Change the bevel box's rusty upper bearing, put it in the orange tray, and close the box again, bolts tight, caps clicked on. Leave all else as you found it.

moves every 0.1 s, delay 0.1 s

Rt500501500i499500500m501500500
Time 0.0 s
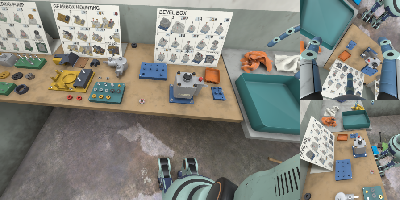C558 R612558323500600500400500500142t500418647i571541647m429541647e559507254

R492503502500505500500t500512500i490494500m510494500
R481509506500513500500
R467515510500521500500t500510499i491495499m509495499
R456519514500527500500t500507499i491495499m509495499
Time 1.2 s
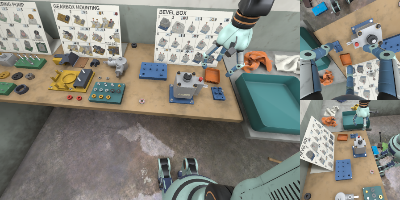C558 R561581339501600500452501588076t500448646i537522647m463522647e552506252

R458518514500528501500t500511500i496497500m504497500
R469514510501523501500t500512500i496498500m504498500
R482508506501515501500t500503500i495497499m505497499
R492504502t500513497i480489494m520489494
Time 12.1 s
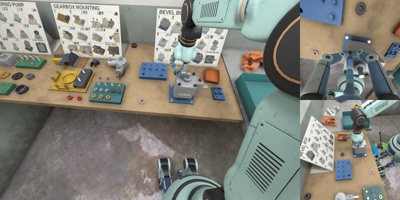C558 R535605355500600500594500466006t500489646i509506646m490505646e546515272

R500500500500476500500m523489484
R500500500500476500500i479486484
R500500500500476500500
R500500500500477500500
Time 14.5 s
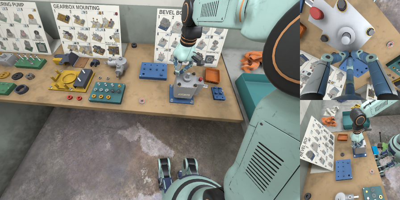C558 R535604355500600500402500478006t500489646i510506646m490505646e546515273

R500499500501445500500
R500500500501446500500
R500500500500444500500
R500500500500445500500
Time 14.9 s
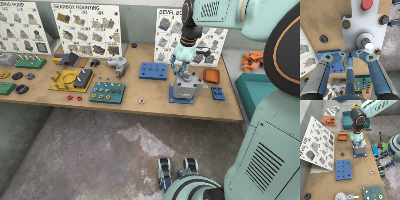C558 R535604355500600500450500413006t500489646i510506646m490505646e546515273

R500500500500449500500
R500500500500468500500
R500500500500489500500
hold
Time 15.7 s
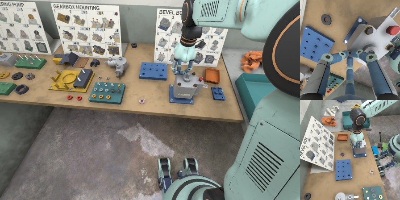C558 R535604355500600500496500400007t500488647i510506646m490505646e546515273

R500498500500527500500t500497500i503502500m497502500
R500497500500548500500
R500498500500558500500
R500500500500560500500
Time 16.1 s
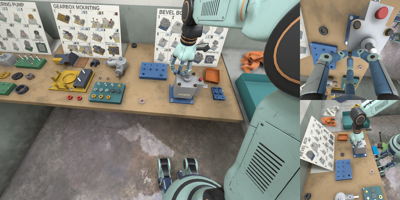C558 R535603355500600500440500420013t500485647i513507646m487507646e546514272

R500500500500560500500
R500500500500559500500t500499500
R500500500500559500500m499500500
R500500500499559500500
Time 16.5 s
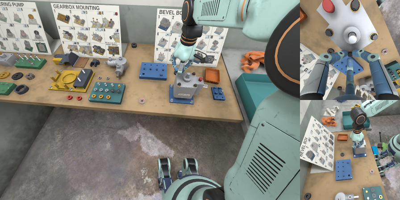C558 R535603355500600500400500496014t500484647i513507646m487507646e546514272

R500500500499560500500
R500500500500560500500
R500500500500559500500
R500500500500560501500
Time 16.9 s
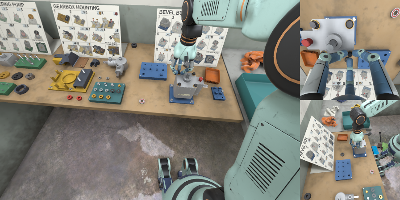C558 R535603355500600500434500576015t500484647i513507646m486507646e546514272

R500500500500560500500
R500500500500559500500
R500500500500559500500
R501500500500559500500
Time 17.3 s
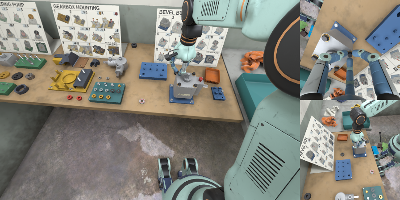C558 R535603355500600500517500599015t500484647i513507646m486507646e546514272

R500500500500560500500
R500500500500560500500
R500500500500560500500
R500500500500560500500
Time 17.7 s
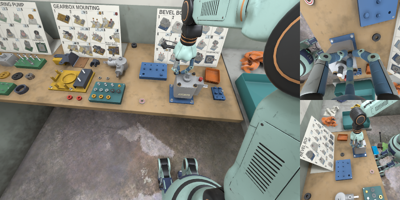C558 R535603355500600500588500548015t500484647i513507646m486507646e546515272

R500500500500559500500
R500500500500558500500
R500502500500560500500
R500503500501555500500
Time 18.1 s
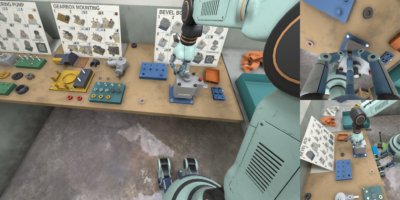C558 R535604355500600499592500462015t500484647i513507646m486507646e546515273

R500503500501535500500
R500501500500513500500
R500500500
hold
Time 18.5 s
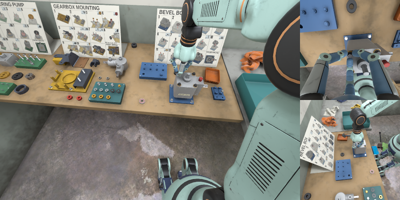C558 R535604355500600500576500435015t500484647i513507646m486507646e546515272

Rt500505500i496498500m504498500
R500500500500498500500
R500500500500492500500t500505500i496498500m504498500
R500500500500472500500t500501499i499500499m501500499
R500500500500452500500t500506497i493496496m507496496
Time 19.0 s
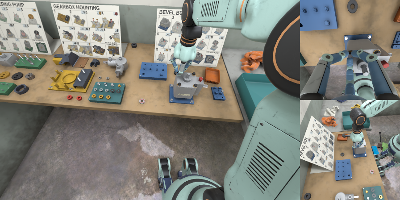C558 R535604355500600500582500443009t500488647i511507647m488506647e546515272

R500500500500443500500t500511494i488492492m513493492
R500499499500440500500t500513493i485489490m517492490
R500499499500440500500
R500499500500440500500m515492491
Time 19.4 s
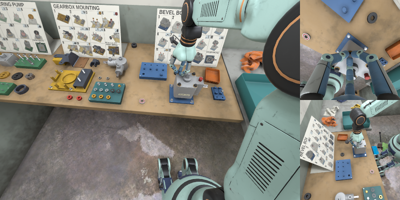C558 R535604355500600500597500524007t500489646i510506646m490505646e546515272

R500499500500440500500
R500499500500440500500
R500499500500440500500
R500499500500440500500
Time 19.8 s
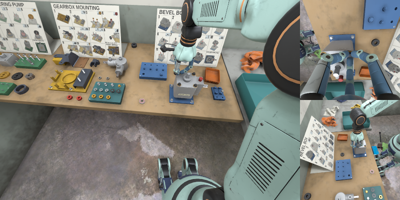C558 R535604355500600500541500591006t500489646i510506646m490505646e546515272

R500499500500441500500
R500499500500441500500
R500499500500441500500
R500499500500440500500
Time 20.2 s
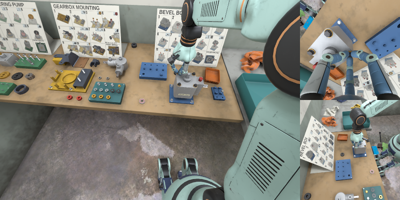C558 R535604355500600500456500590006t500489646i510506646m490505646e546515272

R500499500500440500500
R500499500500441500500
R500499500500441500500
R500499500501440500500
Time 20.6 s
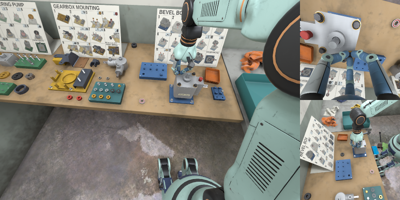C558 R535604355500600500402500521006t500489646i510506646m490505646e546515273

R500499500501441500500
R500499500500440500500
R500499500500440500500
R500499500500440500500
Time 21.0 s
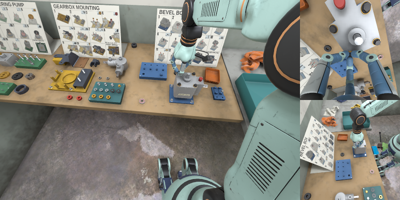C558 R535604355499600500422499438006t500489646i510506646m490505646e546515272

R500499500501440500500
R500499500501444500500
R500499500500466500500
R500499500500487500500
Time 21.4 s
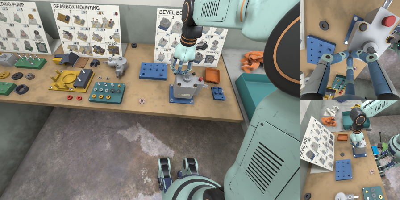C558 R535604355499600500493500400006t500489646i510506646m490505646e546515273

hold
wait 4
R500498500
hold
hold
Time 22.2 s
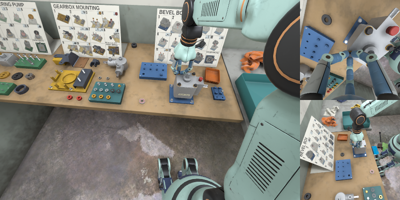C558 R535604355499600500498500400006t500489646i510506646m490505646e546515272

R500498500500502500500t500509495i489491493m512495493
R500497500500508500500t500503499i496497498m504498498
R500496500500528500500t500499500i501501500m499500500
R500496500500548500500t500497500i502502500m497501500
R500498499500556500500
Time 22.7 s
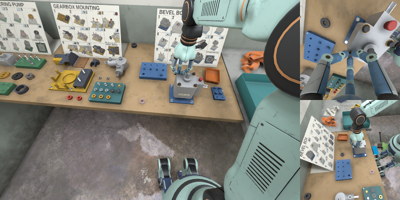C558 R535603355499600500478500402009t500488647i511506647m489506646e546514272

R500500500500559500500
R500500500499560500500t500499500
R500500500499560500500t500499500i501500500m499501500
R500500500500560500500t500499500
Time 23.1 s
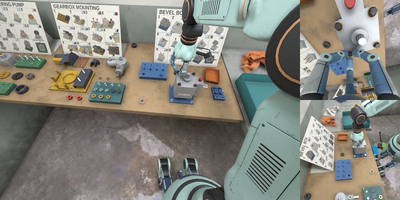C558 R535603355500600500407500463013t500485646i512508646m487507646e546514272

R500500500500560500500i501500500
R500500500500559500500
R500500500500559500500
R500500500500560500500
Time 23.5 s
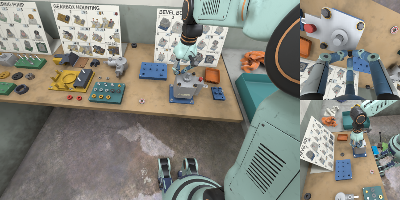C558 R535603355500600500414500550015t500484646i513508646m486508646e546514272

R500500500500559501500
R500500500500560501500
R500500500500559500500
R500500500500560500500
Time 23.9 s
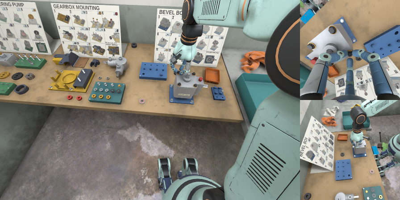C558 R535603355500600500473500596015t500484646i513508646m486508646e546514272

R500500500500560500500
R500500500500559501500
R500500500500560501500
R500500500500560500500
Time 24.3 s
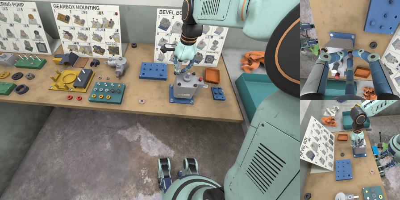C558 R535603355500600500568500574015t500484646i513508646m486508646e546514272

R500500500500559500500
R500500500500558500500
R500500500500559500500
R500502500500559500500m500500501
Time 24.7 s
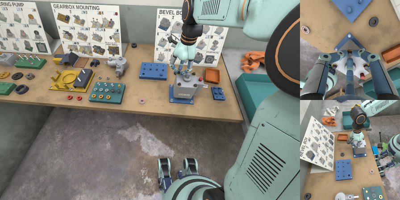C558 R535603355500600500600500494015t500484646i513508646m486508646e546514272

R500503500500555500500
R500502500500535500500
hold
R500500500500502500500
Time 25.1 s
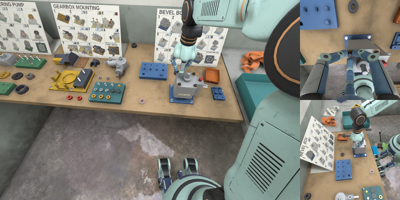C558 R535603355500600500576500435015t500484646i513508646m486508647e546514272

hold
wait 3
R500501500
hold
hold
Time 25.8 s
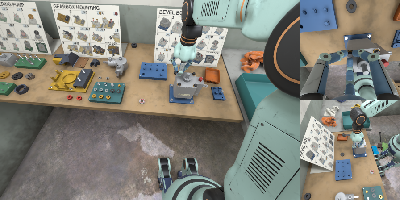C558 R535604355500600500576500435015t500484646i513508646m486508647e546514272

hold
R499500500500498500500t500505500i496498500m505497500
R499500499500492500500
R500500499500472500500t500505500i496498500m505497499
R500500500500452500500t500502499i497498498m504498498
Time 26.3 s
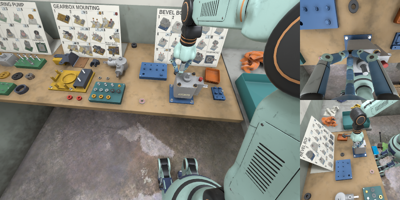C558 R535604355500600500587500451009t500488647i511507647m489506647e546514272

R500500500500443500500t500507496i491494494m509495494
R500500500500442500500t500511493i486491490m515492490
R500500500500441500500t500512493i484490490m517491489
R500500500500441500500m517492490
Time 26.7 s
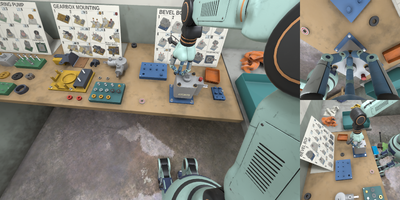C558 R535604355500600500594500535006t500489646i510507646m490505646e546514272

R500499500500441500500i485490491
R500499500500440500500
R500499500500441500500
R500499500500440500500
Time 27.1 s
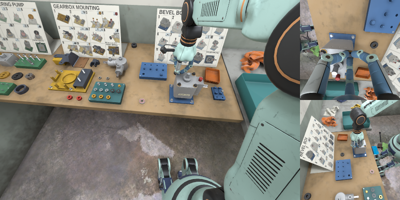C558 R535604355500600500543500591006t500489646i510507646m490505646e546514272

R499499500500440500500
R499500500500441500500i486489490m517493490
R499500500500440500500
R499499500500440500500
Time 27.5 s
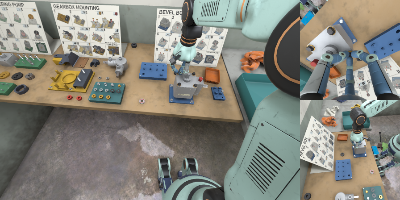C558 R535604355500600500446500584006t500489646i510506646m490505646e546514272

R499499500500441500500
R499500500500441500500
R499500499500440500500
R500499499500439500500
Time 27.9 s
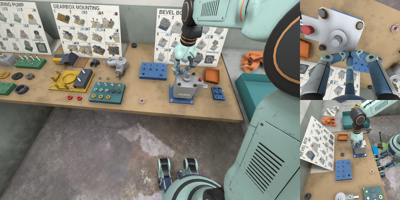C558 R535604355499600500401499511006t500489646i510505646m490505646e546515272

R500499499500440500500
R499500499501441500500
R500500499501441500500
R500499499500441499500
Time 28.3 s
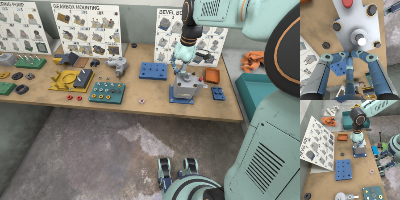C558 R535604355499600500429500429006t500488646i510505646m490505646e546514272

R500499500500441499500
R500499500500444500500
R500499500500465500500
R500500500500487500500
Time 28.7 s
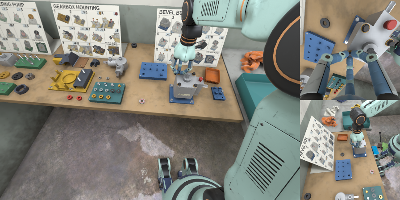C558 R535604355500600500495500400006t500488646i510505646m490505646e546515272

Rt500510495i488491493m514495492
Rt500508496i491493494m512496494
Rt500506497i493494496m509497496
R500499500500502500500t500502499i497498499m503499499
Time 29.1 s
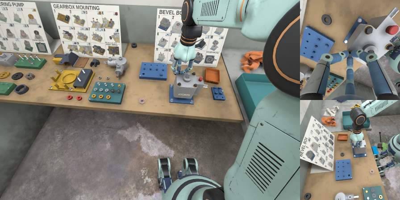C558 R535604355500600500497500400007t500488646i511505646m491505646e546515272

R500498499500507500500t500499500i500501500m499500500
R500497500500527500500t500497500i502501500m498501500
R500497500500548500500i501501499m498501499
R500499500500558500500
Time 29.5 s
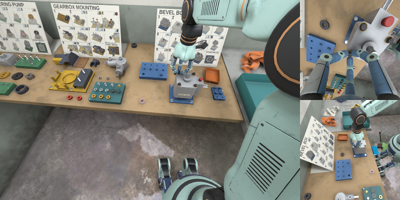C558 R535603355500600500459500409012t500485646i513506646m488506647e546514272

R500500500500559500500m498501500
R500500500500560500500i501501500
R500500500500559500500
R500500500500560500500t500499500m499501500
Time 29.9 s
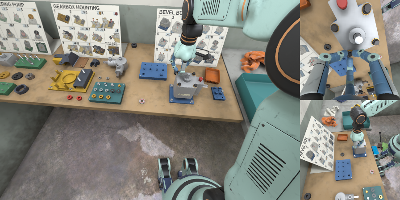C558 R535603355500600500403500474014t500485646i513507646m487507646e546514272

R500500500500560500500
R500500500500559500500
R500500500500559501500
R500500500500559501500
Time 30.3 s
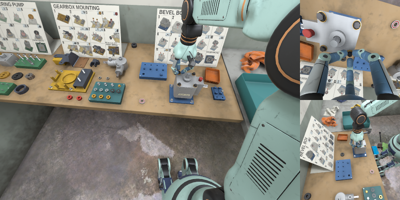C558 R535603355500600500414500550015t500484646i513507646m486508646e546514272

R500500500499559500500
R500500500499560500500
R500500500500560500500
R500500500500559500500
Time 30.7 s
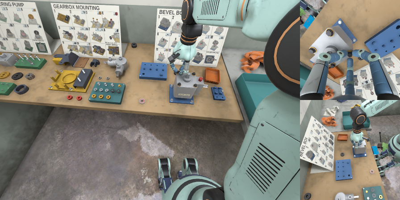C558 R535603355500600500496500600015t500484646i513507646m486508646e546514272

R500500500500559500500
R500500500500560500500
R500500500500559500500
R500500500500559500500
